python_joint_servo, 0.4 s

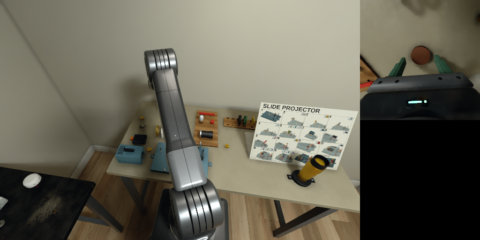R joints -26 67 56 0 58 38, 676 223 42, -1 -1 -100, 22 98 -1, 77. Torso joints 526. Base. Camera -87 15 751, 70 12 -70, 17 -99 0
arm.servo_j([-0.447, 1.166, 0.971, -0.005, 1.014, 0.669])
arm.gripper.move(0.077)
torso.move(0.526)
base.move(0.000, 0.000, 0.000)

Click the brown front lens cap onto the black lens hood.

arm.servo_j([-0.450, 1.208, 0.967, -0.005, 0.974, 0.672])
